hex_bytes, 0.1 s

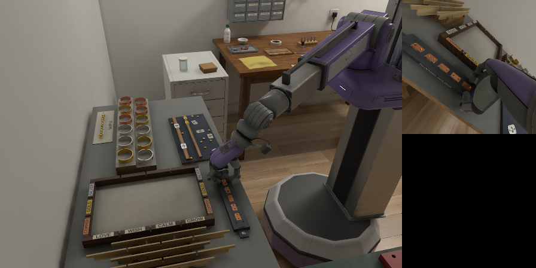R 63 644 682, 4 100 -5, -96 2 -28, 10, tips 17 25 105, 18 65 105, 6 35 84, -8 31 76, -18 31 68. Base. Camera 652, -1 56 83, 100 1 0

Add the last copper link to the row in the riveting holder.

800800800800800800E158028217FE80080080080080C8138008008007FC80B816800800800
